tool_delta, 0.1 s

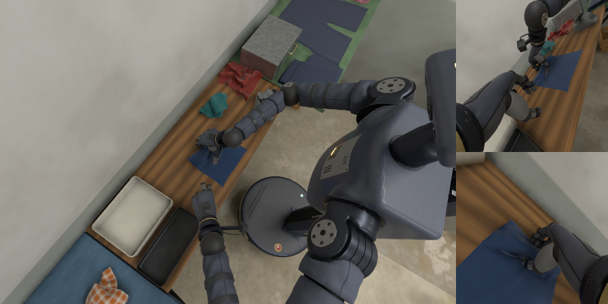R -39 857 361, 0 100 0, -88 0 47, 40, tips 15 20 125, 21 76 125, 4 74 126, -12 70 122, -28 71 109. L -26 783 136, -8 94 33, 22 34 -91, 39, tips 15 -20 125, 24 -74 126, 6 -74 125, -10 -40 66, -21 -40 59. Base. Camera 876, 6 92 38, 100 -7 0

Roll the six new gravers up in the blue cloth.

R501487501500500500498t500501499i500498500m500499500r500499500l500499500 Lt500499500i500501500m500501500r500500499l499500499 B500500500
